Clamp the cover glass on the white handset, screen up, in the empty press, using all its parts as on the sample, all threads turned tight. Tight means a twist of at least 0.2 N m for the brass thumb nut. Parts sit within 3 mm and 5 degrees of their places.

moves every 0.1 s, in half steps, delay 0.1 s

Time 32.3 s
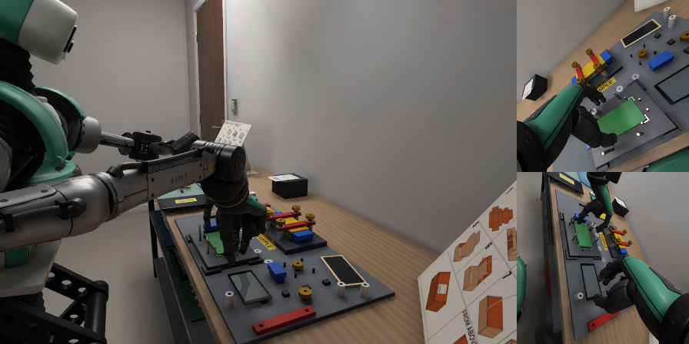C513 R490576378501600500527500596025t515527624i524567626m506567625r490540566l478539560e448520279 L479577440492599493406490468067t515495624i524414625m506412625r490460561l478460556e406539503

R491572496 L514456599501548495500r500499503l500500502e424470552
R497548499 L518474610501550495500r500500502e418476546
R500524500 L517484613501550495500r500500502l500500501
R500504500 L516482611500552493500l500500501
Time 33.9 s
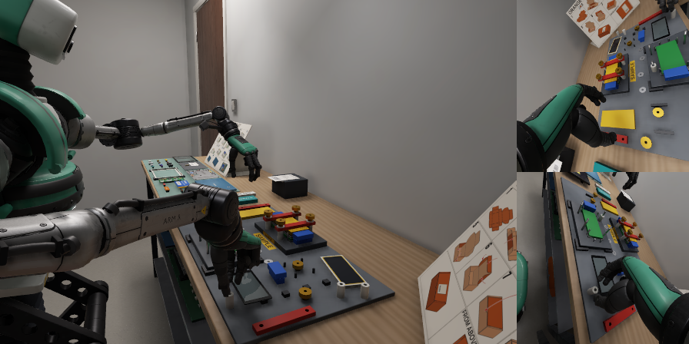C513 R488589377501600500527500596025t515527624i524567626m506567625r490540566l478539560e448521280 L489566500502600499419502559065t515493624i524413625m506413625r490460566l479461560e388532513

R498532497t500504500i500494500m500495500
R497526499t500504500m500495500
R500514500t500504500i500494500m500495500
R500504500t500503500i500494500m500495500
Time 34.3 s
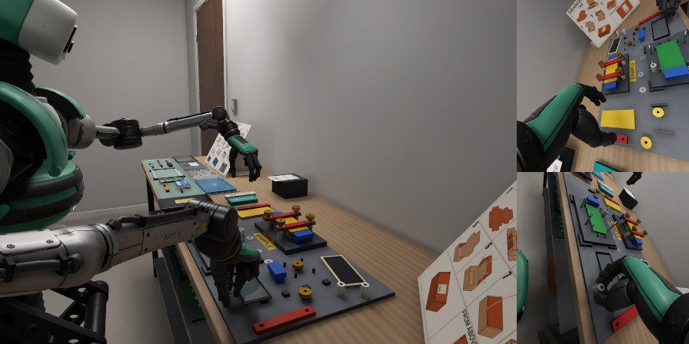C513 R488594377501600500527500596014t515531624i524560626m506561625r490540566l478539560e449523280 L489566500502600499419502559065t515493624i524413625m506413625r490460566l479461560e388532513

Rt500503500i500494500m500495500
Rt500504501i500494500m500495500
Rt500499500i500499499m500495500
Rt501503499i499497499m500499499
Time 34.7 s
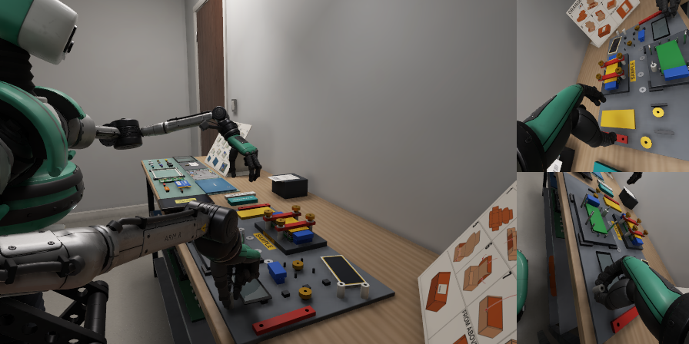C513 R488594377501600500527500596010t515531625i524556626m506556626r490540566l478539560e449523280 L489566500502600499419502559065t515493624i524413625m506413625r490460566l479461560e388532513

Rt501508497i499496498m500498498r500500498l501500499
Rt501512496i499495498m500497497r500500497l501500497
Rt501511497
Ri499494498m500495498r500500497l501500497
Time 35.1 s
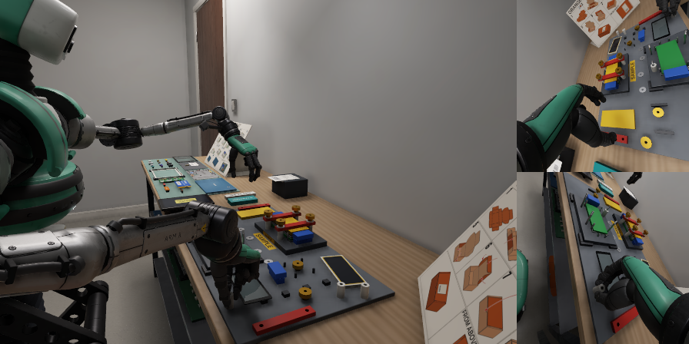C513 R488594377501600500527500596008t514534624i524556625m506557625r490540563l479539557e449523280 L489566500501600499419502559065t515493624i524413625m506413625r490460566l479461560e388532513

R498496501r500500497l501500497
R496476509
R491454524r500500497l500500498
R481450551
